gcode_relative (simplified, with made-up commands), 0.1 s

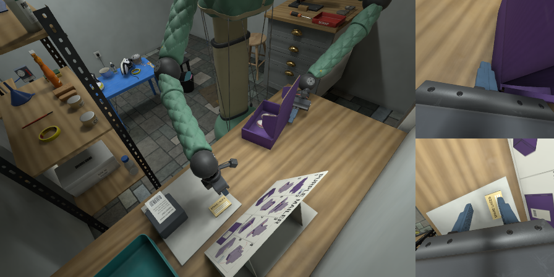R 863 -586 111, -3 21 -98, 99 12 0, 52. L 659 -79 29, 39 -66 -64, -86 -51 0, 0. Base. Camera 1234 -705 860, -63 18 -76, 41 90 -13

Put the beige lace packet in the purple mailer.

T1 G91 G1 X7.3 Y-7.5 Z-0.3 A0.2 B0.0 C1.9 S52.1
